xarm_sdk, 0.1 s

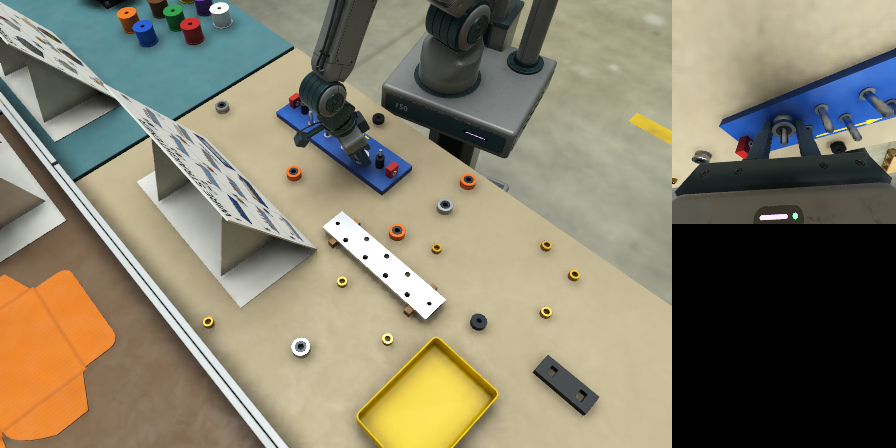R 395 -54 36, -29 20 -94, -55 -83 -1, 33. Base. Camera 1035 323 883, -45 -32 -83, -53 85 -4
arm.set_servo_cartesian([394.6, -54.2, 35.5, -179.5, 20.7, -33.4])
arm.set_gripper_position(256)
base.move(0.0, 0.0, 0.0)

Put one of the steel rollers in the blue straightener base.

arm.set_servo_cartesian([394.6, -54.2, 34.8, -179.5, 20.6, -33.4])
arm.set_gripper_position(372)
base.move(-0.1, 0.0, 0.0)
